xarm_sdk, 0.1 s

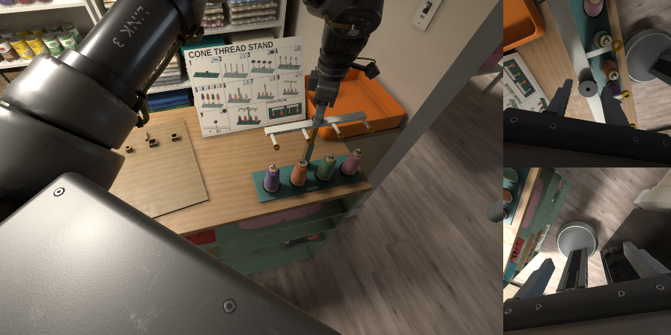R 362 -222 1269, 0 0 -100, 0 -100 0, 110. L 616 113 1102, 1 0 -100, -98 -19 -1, 46. Base. Head 29 54. Camera 114 36 1523, 51 29 -81, 49 -87 0
right.set_servo_cartesian([362.4, -221.7, 1268.9, -179.9, 0.0, 0.0])
right.set_gripper_position(850)
left.set_servo_cartesian([615.6, 113.0, 1102.4, -179.6, 0.0, -79.0])
left.set_gripper_position(353)
base.move(0.0, 0.0, 0.0)
head.move(29.3, 54.2)

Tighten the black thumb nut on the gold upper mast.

right.set_servo_cartesian([361.9, -221.9, 1269.1, -179.9, -0.1, 0.0])
left.set_servo_cartesian([609.5, 118.7, 1143.6, -179.7, 0.0, -79.0])
base.move(0.1, 0.0, 0.0)
